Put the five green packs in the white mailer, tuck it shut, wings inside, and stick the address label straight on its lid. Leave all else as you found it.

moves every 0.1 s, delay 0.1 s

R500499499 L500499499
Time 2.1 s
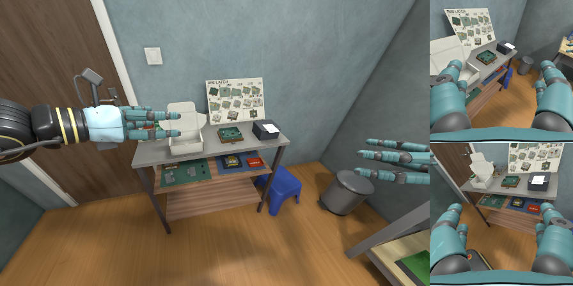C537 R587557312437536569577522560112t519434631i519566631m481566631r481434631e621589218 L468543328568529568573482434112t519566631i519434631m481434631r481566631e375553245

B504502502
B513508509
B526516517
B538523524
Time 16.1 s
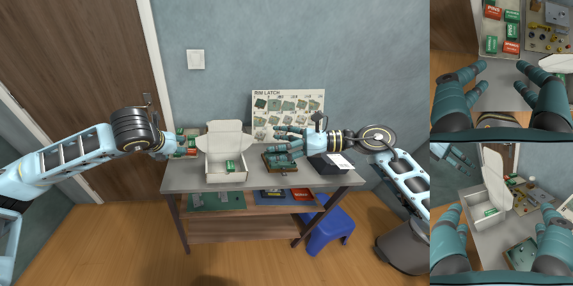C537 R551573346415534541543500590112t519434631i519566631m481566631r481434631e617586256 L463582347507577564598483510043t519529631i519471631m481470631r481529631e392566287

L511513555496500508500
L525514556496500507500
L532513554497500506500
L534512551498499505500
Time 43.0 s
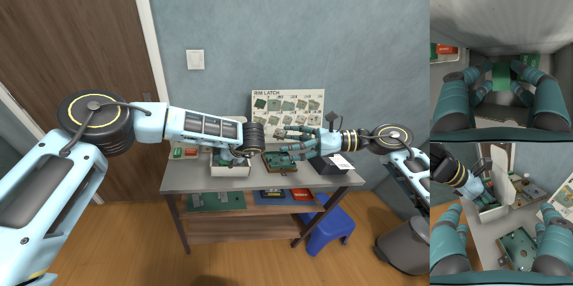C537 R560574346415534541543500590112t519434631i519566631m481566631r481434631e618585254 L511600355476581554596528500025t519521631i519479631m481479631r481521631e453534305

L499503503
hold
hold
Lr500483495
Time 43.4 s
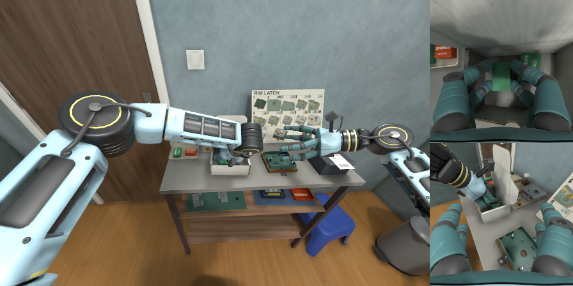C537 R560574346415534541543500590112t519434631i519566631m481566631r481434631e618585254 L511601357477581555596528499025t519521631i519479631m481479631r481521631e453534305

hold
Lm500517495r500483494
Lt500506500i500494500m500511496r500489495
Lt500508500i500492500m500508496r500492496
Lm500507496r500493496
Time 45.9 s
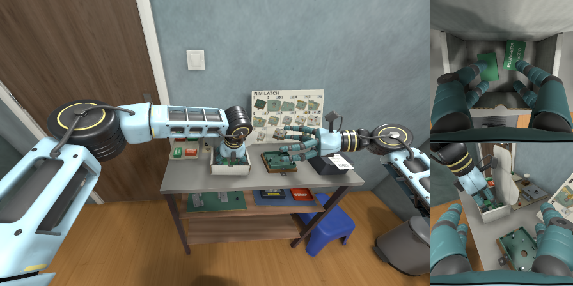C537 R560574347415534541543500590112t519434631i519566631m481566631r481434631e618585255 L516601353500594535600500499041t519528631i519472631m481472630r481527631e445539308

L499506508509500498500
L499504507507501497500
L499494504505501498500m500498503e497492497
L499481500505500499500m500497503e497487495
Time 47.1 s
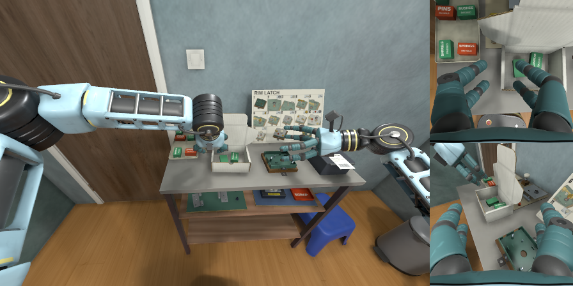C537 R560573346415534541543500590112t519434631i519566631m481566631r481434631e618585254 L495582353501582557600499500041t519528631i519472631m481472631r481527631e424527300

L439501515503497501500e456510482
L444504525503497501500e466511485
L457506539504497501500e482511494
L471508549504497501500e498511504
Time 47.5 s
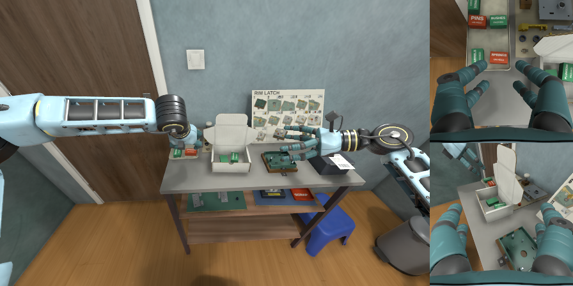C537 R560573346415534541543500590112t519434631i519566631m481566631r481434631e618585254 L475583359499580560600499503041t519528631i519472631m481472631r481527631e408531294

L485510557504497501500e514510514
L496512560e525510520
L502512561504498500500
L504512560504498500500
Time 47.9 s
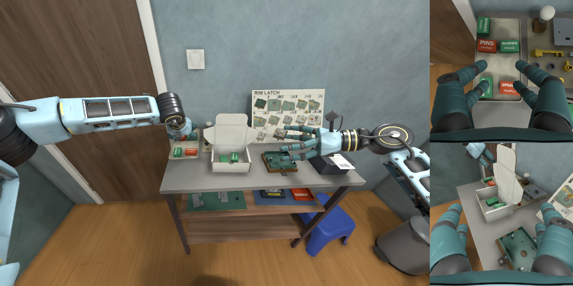C537 R560573346415534541543500590112t519434631i519566631m481566631r481434631e618585254 L469587379496578562600500506041t519528631i519472631m481472631r481527631e410534297

L504512560504498500500
L504511558504498500500
L504509549504499500500
L503507538504499500500
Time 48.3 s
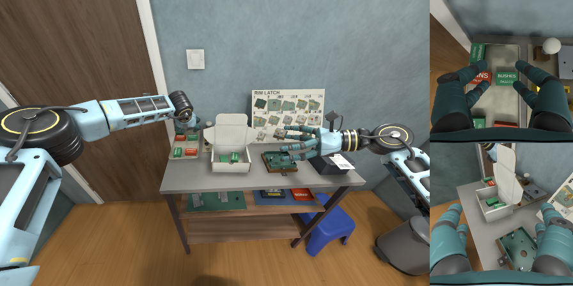C537 R560573346415534541543500590112t519434631i519566631m481566631r481434631e618585254 L470591401494576565600500509041t519528631i519472631m481472631r481527631e423540305

L502504522
hold
hold
L501500499
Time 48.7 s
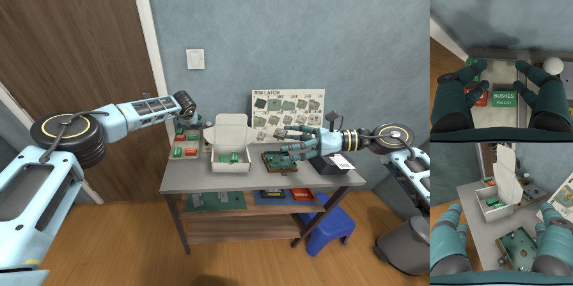C537 R560573346415534541543500590112t519434631i519566631m481566631r481434631e618585254 L471592409494574566600500510041t519528631i519472631m481472631r481527631e432545308

hold
R497500499500499499500t500506500i500494500m500494500r500506500 L501501500t500494500i500505500m500505500r500496501
R488501498497499496500t500512500i500488500m500488500r500512500 L501507502500501500500
R476503498494499493500t500512500 L503513504i500505500m500505500r500496500
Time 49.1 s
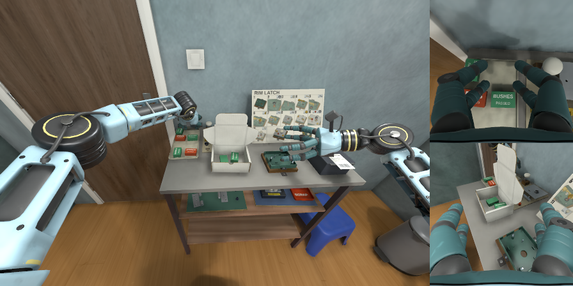C537 R560574346415535540543500590110t519437631i519563631m481563631r481437631e618585254 L471593409494574567600500509036t519525631i519473631m481474631r481526631e432545308

R464505497491499489500t500511500i500489500m500489500r500511500 L503517505500502500500t500495500i500505500m500505500r500495500
R455507496489498486500t500511500i500489500m500489500r500511500 L503517504i500505500m500505500r500494500
R450507495488498484500t500510500i500489500m500489500r500511500 L502515500t500498499i500502499m500503499r500497499
R448507495488498483500t500505500 L501512495t500495498i500507498m500508498r500492498
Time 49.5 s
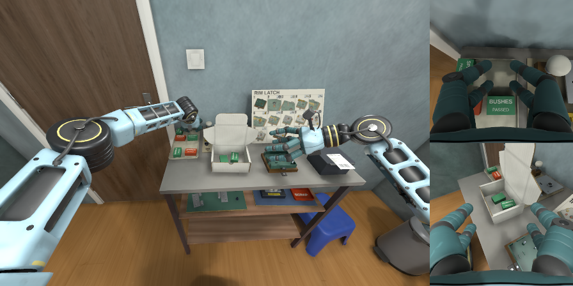C537 R547576345420550534541505591081t519452631i519549632m481549632r481451632e616582260 L472598411495574567600500508025t519520631i519479631m481480631r481520631e434548309

R449507495487498483500t500503500i500498500m500498500r500502500 L500508489t500499500i500502500m500501500r500499500
R449508495487498483500t500505500i500493500m500493500r500507500 L499503485499500500500
R449508495487498484500t500514498i500480498m500480498r500520498 L499500481
R448508495488498484500t500504500i500494500m500494500r500506500 L500500479498500500500
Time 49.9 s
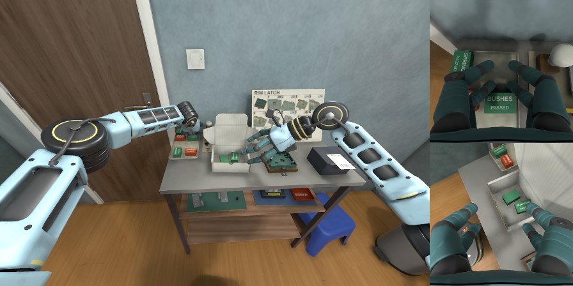C537 R529580343432570522540511591067t519459631i519542632m481542632r481458632e607577274 L473601407495575566600500508021t519518631i519482631m481482631r481518631e432548309

R448508495488498484500t500496500i500504500m500504500r500496500 L499500478497500500500
R450508495488498484500 L498500478496500500500
R458507496490498486500 L496499478496500500500e488491495
R468505496492499490500t500498500 L496499480496500500500
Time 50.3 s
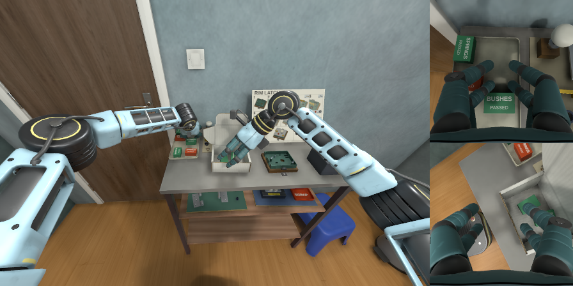C537 R512583342447584508541517590066t519458631i519541632m481541632r481459632e592570287 L473601400495577564600500507021t519518631i519481631m481482631r481519631e427546307

R481503497496500494500 L497499486
hold
hold
hold
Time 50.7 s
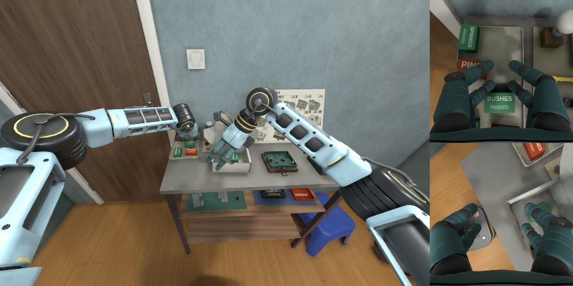C537 R505585341454589503542519589069t519457631i519542631m481542631r481458631e583566292 L472601396495578562600500507021t519518631i519481631m481482631r481519631e424543306

hold
hold
R501499499
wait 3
R500511500 L501493499t500512500i500488500m500488500r500512500
R499522501 L501488498499500499500t500517500i500483500m500483500r500517500
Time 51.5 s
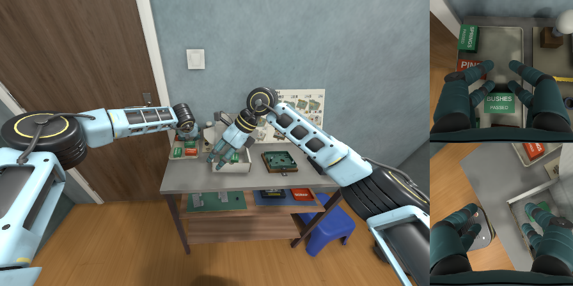C537 R505585341453588503542519589069t519457631i519542631m481542631r481458631e583566291 L472601396495579562600500507021t519518631i519481631m481482631r481519631e424543306

R498530501499500501500 L501485495497500499500
R498531500 L499486490495500498500
R499527500 L499489485494500498500t500503500
R500521500 L498491483493499497500m500498500
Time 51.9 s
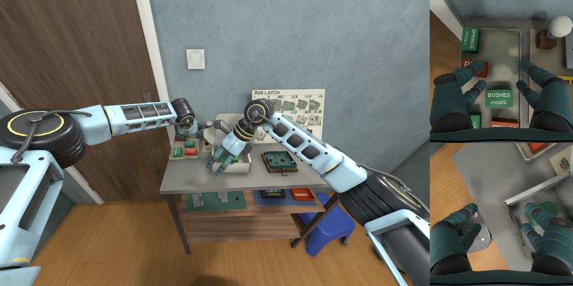C537 R505594342453588502541520589069t519457631i519542631m481542631r481458631e583571291 L472597394496580559600499507053t519535631i519466631m481466631r481534631e423542305

R500514503 L499493484493499497500
R500508506 L499495486494499498500
R500504509 L499497491496500499500
R500501511 L500498495
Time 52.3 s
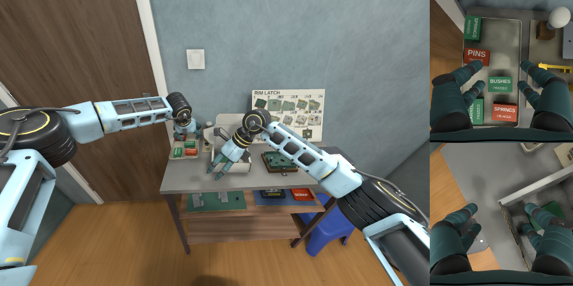C537 R505600343453588502541520589069t519457631i519542631m481542631r481458631e583574290 L471595389499585553600496509055t519535631i519465631m481465631r481535631e420540304

R500500512
R500499512
R501499511
R501499510
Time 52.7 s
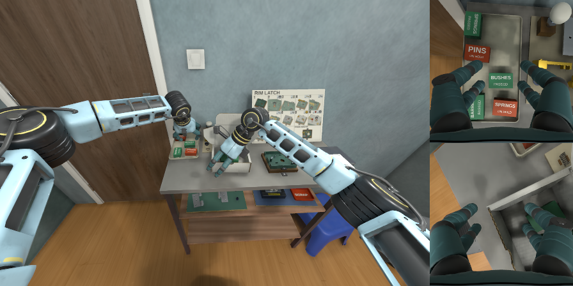C537 R505600347453588502541520589069t519457631i519542631m481542631r481458631e580572291 L471595388499586551600496508055t519535631i519465631m481465631r481535631e420540303

R500499507
hold
hold
hold
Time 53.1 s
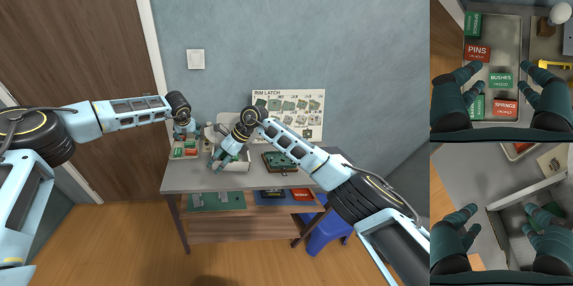C537 R505600350453588502541520589069t519457631i519542631m481542632r481458631e578571292 L471595388499586551600496508055t519535631i519465631m481465631r481535631e420540303

R500494492
R498488485501500499500m500501500
R497484479
R496484478
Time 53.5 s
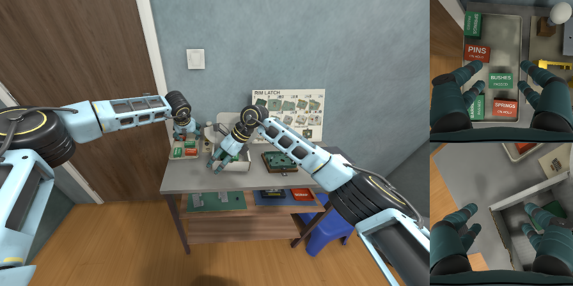C538 R504599348453588503542519589069t519457631i519542631m481542631r481458631e579571292 L471595388499586551600496508055t519535631i519465631m481465631r481535631e420540303

R498489479500500500500
R500494481
R501498482
R501499483
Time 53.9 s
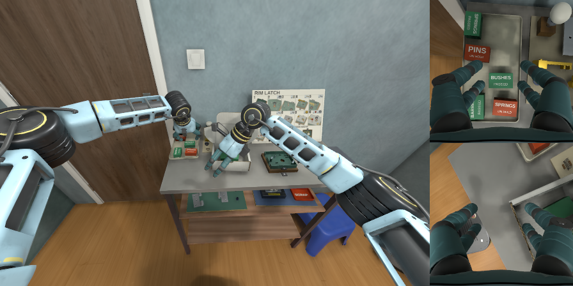C537 R503595341454588504542518589069t519457631i519542631m481543632r481458631e583571291 L471595388499586551600496508055t519535631i519465631m481465631r481535631e420540303

R501499483500500500500
R501498484
R501489490
R502478497500500501500m500499499
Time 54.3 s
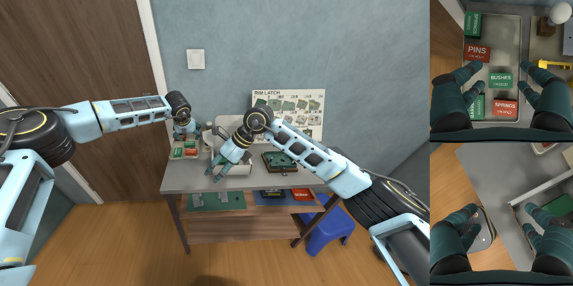C537 R504594336454588504542518589069t519457631i519542631m481544631r481458631e586572289 L471595388499586551600496508055t519535631i519465631m481465631r481535631e420540303

R512472504503500504500
R525474507506501508500 L500500499
R540480508509502512500 L500502501
R548486509511502514500 L500505502
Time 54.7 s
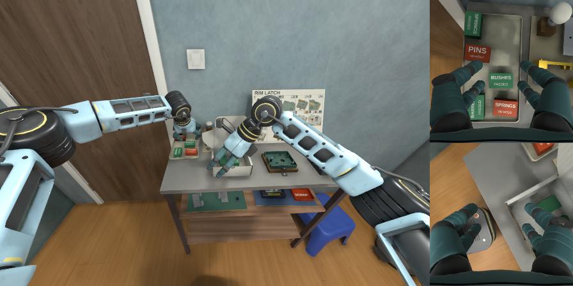C537 R507586336450586507542517589069t519457631i519542631m481543631r481458631e590570288 L471595388499586551600496508055t519535631i519465631m481465631r481535631e420540303

R552489509513502515500 L500508503
R553490509513502516500 L500509502
R553490510513502516500 L499509501500500500500
R552490510513502516500 L499509500
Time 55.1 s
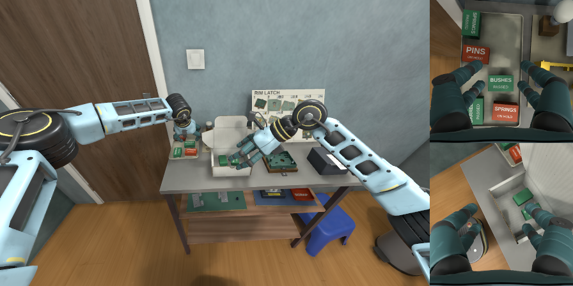C537 R524581340435573520541512590069t519457631i519542631m481543631r481458631e605575277 L471597389499586551600496508055t519536631i519465631m481465631r481535631e420541304

R552491510513502515500 L499510500
R552491510513502515500 L500510500
R552491509513502516500e514515470 L500507499
R549491509513502515500
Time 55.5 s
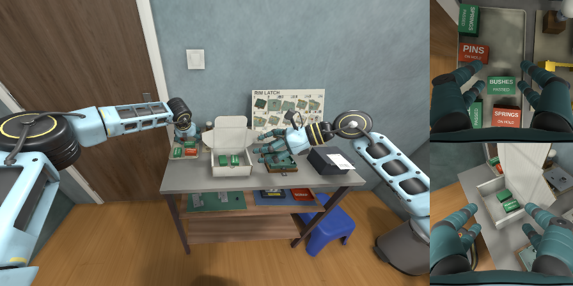C537 R543577344423555532542505591069t519457631i519542631m481543631r481458631e614580264 L471601389499586551600496508055t519535631i519465631m481465631r481535631e421543305

R541492508511502513500
R531494506508502510500 L499499499
R518497503
R508499501
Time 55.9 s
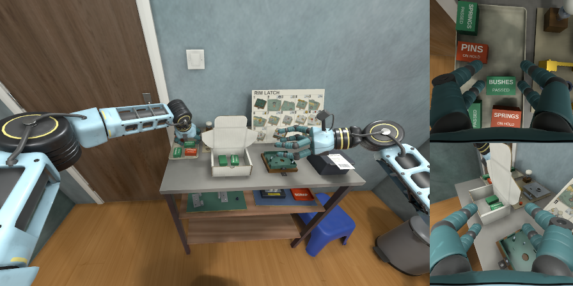C537 R558574348416537540543500590069t519457631i519542631m481543631r481458631e617584256 L471602389499586551600496508055t519535631i519465631m481465631r481535631e420543305

R501499499501500500500
hold
hold
Lt500495500i500505500m500505500r500495500
hold
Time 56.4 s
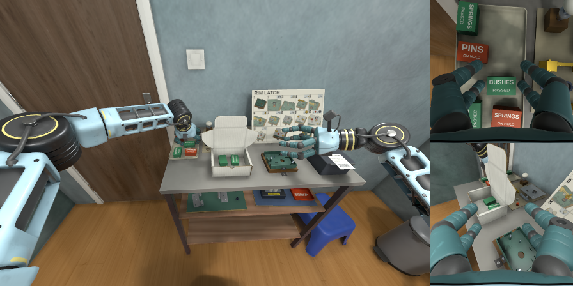C537 R560574348416534542544499590069t519457631i519542631m481543631r481458631e617585255 L471602389499586551600496508055t519536631i519465631m481465631r481535631e421543305

Lt500495500i500505500m500505500r500495500
Li500504500m500504500r500496500
Lt500495499i500508499m500509499r500491499
Lt500492498i500512497m500514497r500486497
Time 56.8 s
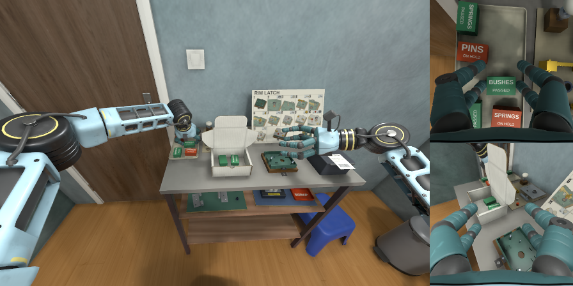C537 R560574348416534541544499590069t519457631i519542631m481543631r481458631e617585255 L471602389499586551600496508045t519530631i519469631m481468631r481532631e421543305

L499498499t500501500i500499500m500502500r500498500
L499488499t500503501
L499477497m500502500
L499469484499500500500i500497501
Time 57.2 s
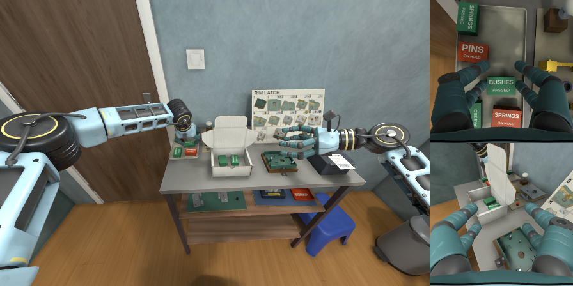C537 R560574348416534541544499590069t519457631i519542631m481543631r481458631e617585255 L471601389499586551600496508038t519528631i519474630m481469631r481531631e420543305

L498469469r500497500
L497473454498501500500m500504499r500496499
L497478445497501501500e473483480
L499482440496501501500m500505499e476484480
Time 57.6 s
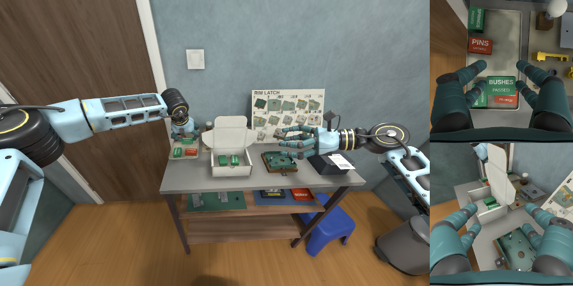C537 R560574348416534541544499590069t519457631i519542631m481543631r481458631e617585255 L470591381499586551600497508043t519529631i519471631m481469631r481531631e415538301

L504483439495501501500r500496499
L516485443495501501500r500495499
L530488450495501501500
L544492463496501501500m500506500
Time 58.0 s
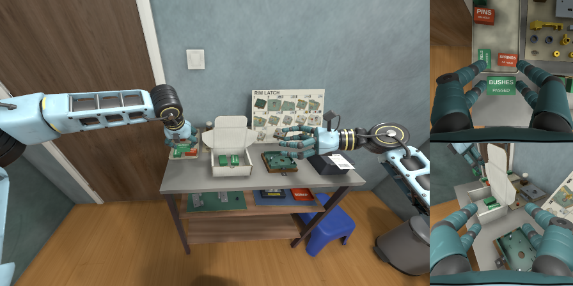C537 R560574348416534541544499590069t519457631i519542631m481543631r481458631e618585256 L472584360499588547600498507043t519529631i519471631m481469631r481531631e407533294

L554496475496501501500
L560500485496501500500m500506499r500494500e551489518
L563501491496501500500
L563501494497501500500m500506499
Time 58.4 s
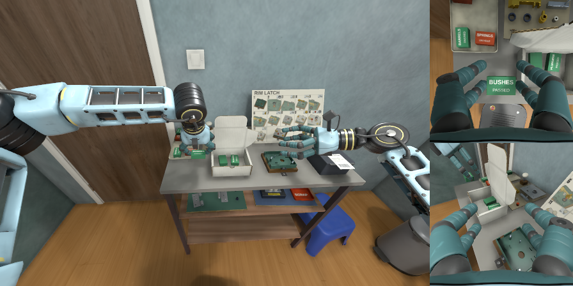C537 R560574348416534541544499590069t519457631i519542631m481543631r481458631e617585256 L489582350498590543600500506043t519529631i519471631m481469632r481531631e419528299

L561501495498501500500m500506499r500493499
L551502495m500507499
L539501496499501499500
L522501497
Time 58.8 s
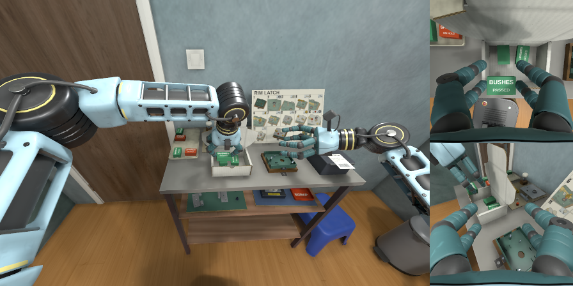C537 R560574348416534541544499590069t519457631i519542631m481543631r481458631e617585255 L511583348497592540600501505043t519529631i519471631m481469631r481531632e439527303

L509500499r500492499
Lr500492498
Lm500508498
Lr500492498
